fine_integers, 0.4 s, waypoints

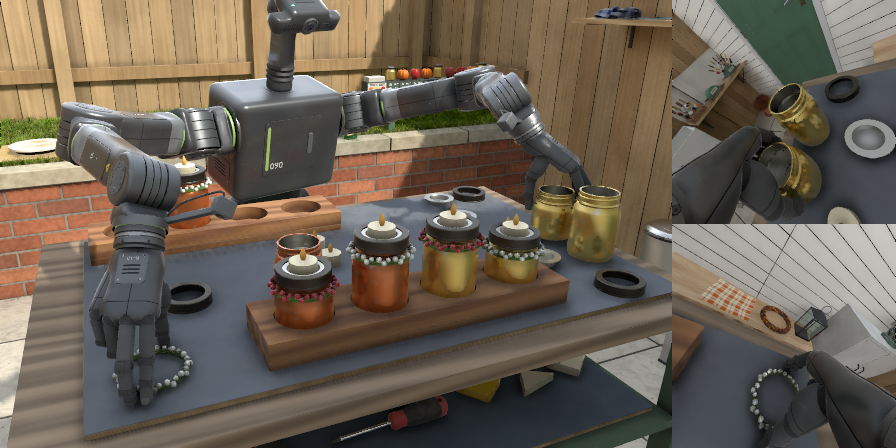R 662 -548 882, 2 -1 -100, 83 -56 2, 96, tips 16 -13 123, 24 106 124, 6 106 125, -10 40 66, -22 39 59. L 686 220 931, 1 1 -100, -87 -49 -2, 70, tips 15 -6 125, 21 -92 125, 4 -91 125, -12 -86 122, -27 -88 110. Base. Camera 1267 -720 1290, -75 56 -36, 60 80 0
66243,-54793,88189,27580,14659,116,9600,1558,-1255,12282,2358,10612,12416,627,10626,12525,-968,4049,6627,-2155,3899,5901,68645,22013,93109,-27022,15716,-100,7025,1515,-625,12452,2105,-9185,12550,382,-9115,12528,-1221,-8644,12162,-2707,-8804,10953,0,0,0

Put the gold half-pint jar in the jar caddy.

66192,-54805,88079,27616,14678,79,9600,1482,-1180,12328,2355,10611,12428,644,10642,12547,-972,4057,6555,-2136,3901,5905,66479,19728,99834,-26348,16818,-90,5540,1715,-3713,12035,2040,-7264,12556,416,-7912,12431,-1221,-8488,12162,-2702,-8725,10949,-10,-23,2
